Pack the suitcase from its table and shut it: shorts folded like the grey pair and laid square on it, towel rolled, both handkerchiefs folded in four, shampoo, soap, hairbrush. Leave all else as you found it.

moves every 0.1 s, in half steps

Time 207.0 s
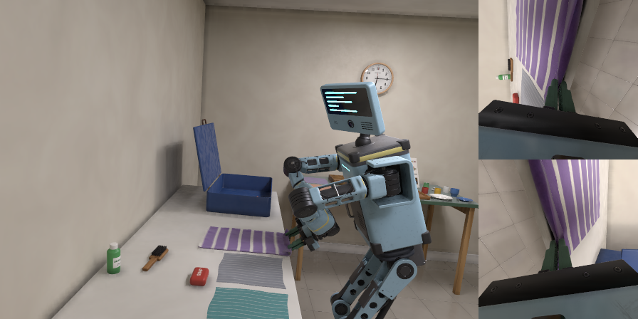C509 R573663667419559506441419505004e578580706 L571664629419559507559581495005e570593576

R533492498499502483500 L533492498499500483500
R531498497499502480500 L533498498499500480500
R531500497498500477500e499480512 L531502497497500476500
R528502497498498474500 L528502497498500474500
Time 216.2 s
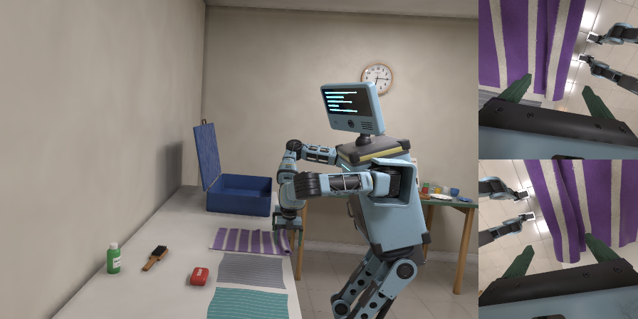C509 R570658670502600500400502508100e584560732 L568659627502600500600498492100e569571557

R503536499501500506500e496526495 L504536498
R500528500 L500528500
R500522500 L500522500
L500510500
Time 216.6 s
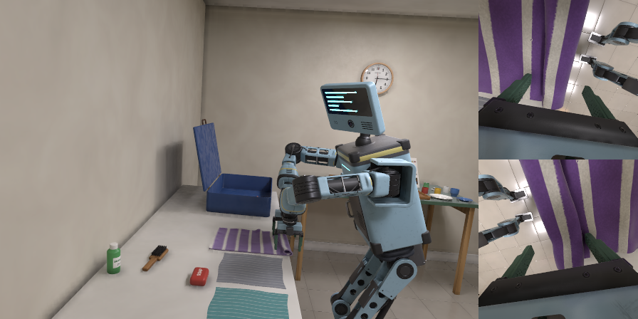C509 R570665670500600500400500508100e583564731 L568665627500600500600500492100e569575558

hold
hold
R500500500
R500500500500500500460
R500500500500500500460
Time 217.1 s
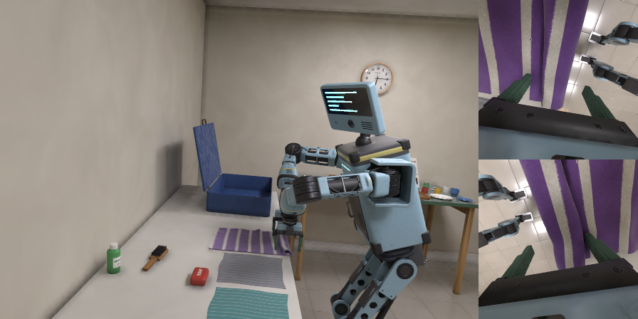C509 R570665670500600500400500508096e583564731 L568665627500600500600500492100e569575558

R502500501500500500460
R502500501500500500473
hold
hold
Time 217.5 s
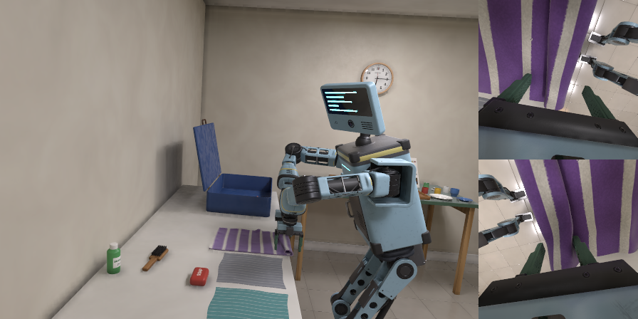C509 R571665670500600500400500508055e583564731 L568665627500600500600500492100e569575558

hold
R501500498
hold
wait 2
R503502499500500500460
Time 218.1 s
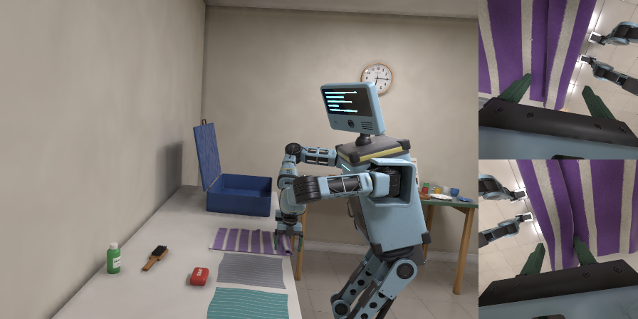C509 R571665670500600500400500508055e583564731 L568665627500600500600500492100e569575558

R504500501500500500460
R506500499500500500465
R504500501
hold
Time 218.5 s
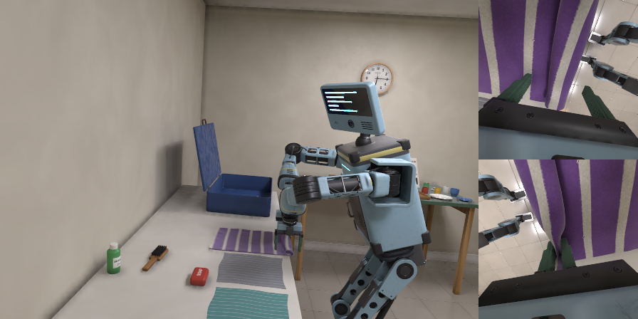C509 R572665670500600500400500508013e583565731 L568665627500600500600500492100e569575558

hold
hold
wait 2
R502500501499500490500 L500488500500500507500
R502500501498500477500 L500478500500500514500
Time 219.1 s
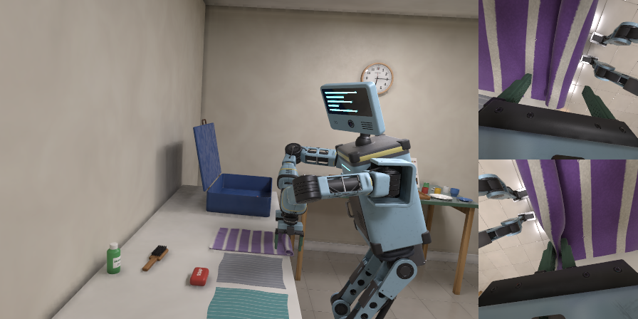C509 R572665670505600500400505508012e583565732 L568663627497600500600503492100e569575557

R500498500499500473500 L500478500502500518500
R503498499499500473500 L500484500501500520500
R503498499497500472500 L503492499500500524500
R500498500497500472500 L506498499500500529500
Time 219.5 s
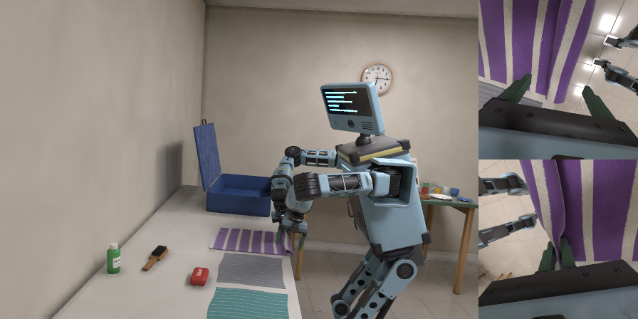C509 R572664670526596498404526508012e583569731 L569661627480598501598520492100e569572557

R502498501497500469500 L508500498502500533500
R503498499496500466500 L508500498503500536500
R501498498497500464500 L508500498503500536500e496516524
R502496501497500464500 L507500500503500536500
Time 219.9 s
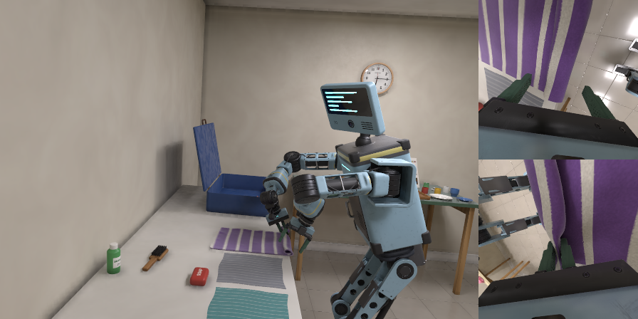C509 R572663670550587496414550507012e582576728 L571661626455589504589545493100e568575561

R502496501498500467500 L507500500502500533500
R503498499498500470500 L507502500502500530500
R503498499499500473500 L504504501502500530500
R502500501500500476500 L504506498502500530500
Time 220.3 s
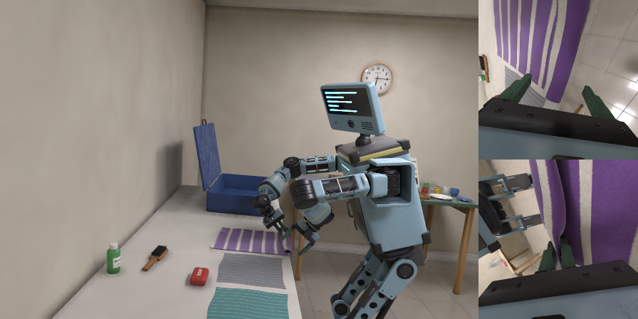C509 R573662670566575495425566506012e582583723 L572661627438578505578563494100e568582567

R502500501497500479500 L506506499500500529500
R503498499498500482500 L506508499501500527500
R503500499499500483500 L503510499501500527500e507532536
R500500500500500486500 L503508499502500526500
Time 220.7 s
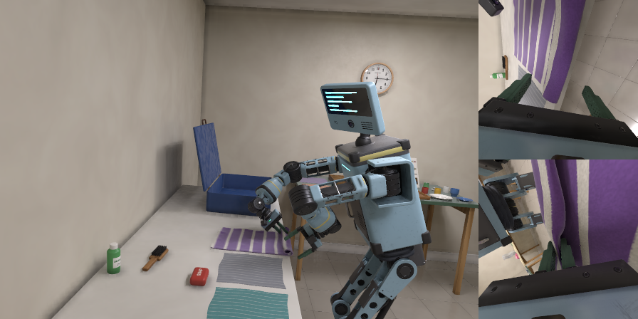C509 R573662670577563494437578505012e582589717 L573663626421561507561579495100e569589574

L502506501502500516500
hold
R502500501500500500500 L501500498
hold
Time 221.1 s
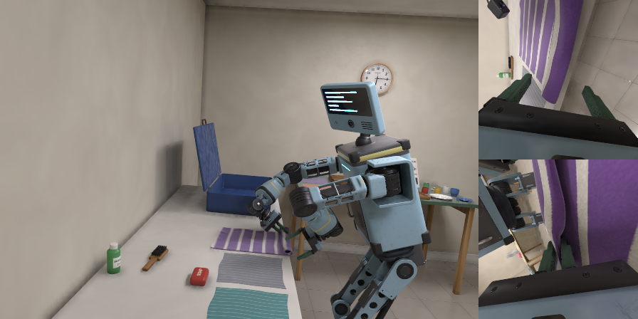C509 R573662670579562494439579505012e582590716 L573663626418558507557582496100e570592576

L500500500
R500500500 L500500500
hold
L498500499500500500460
L494502501500500500460
L490502501500500500460
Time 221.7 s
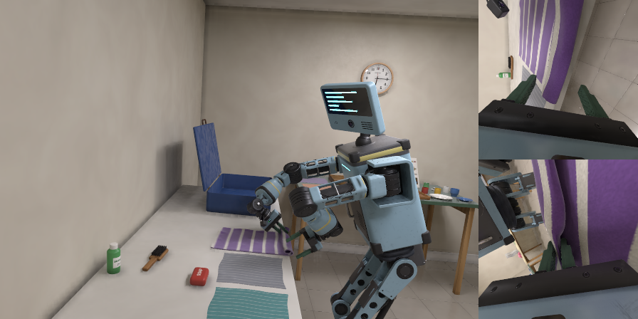C509 R573662670578562493439579505012e582590716 L573663626419558507557582496076e570592576

L489502502500500500460
L489504502500500500460
L490504501500500500460
L490502501500500500468e502506487
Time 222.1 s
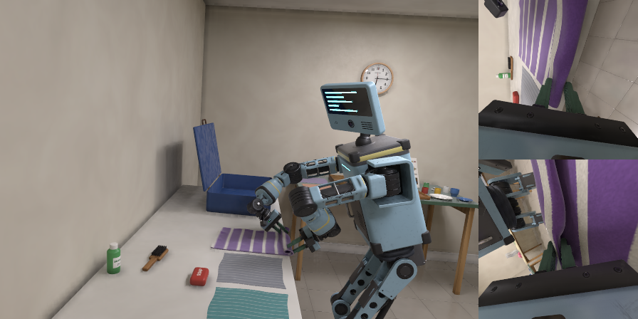C509 R573662670578562493439579505012e582590716 L570664627419558507557582496018e570591575

hold
hold
hold
R506492499500500500538
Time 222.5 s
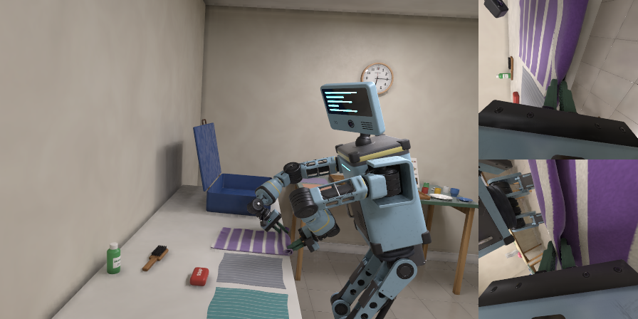C509 R573662670578562493439579505012e582590716 L569664627418558507557582495006e570592574

R510482499
R503482499501500503500
R490488501500500507500
R483494501501500510500
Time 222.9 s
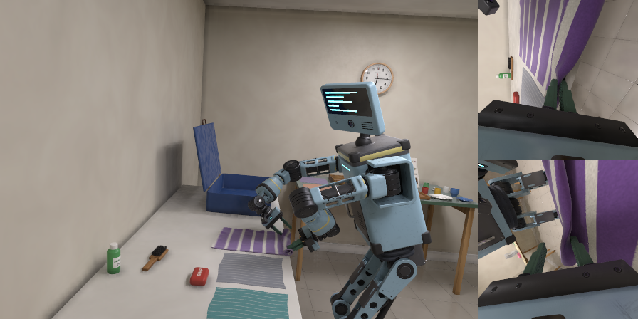C509 R573658670577564494437577505050e582587718 L569664627418557507557582495006e570592574

R479500503502500511500
R476500503501500510500
R474500502499500512500
R474502502501500513500
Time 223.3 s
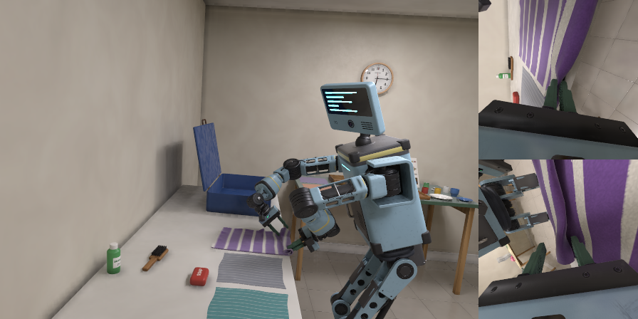C509 R569658671572569494431573505050e581585719 L569664627418558507557582495006e570592574

R474500502502500516500
R474498502502500518500
R473496504502500523500
R476496503501500527500
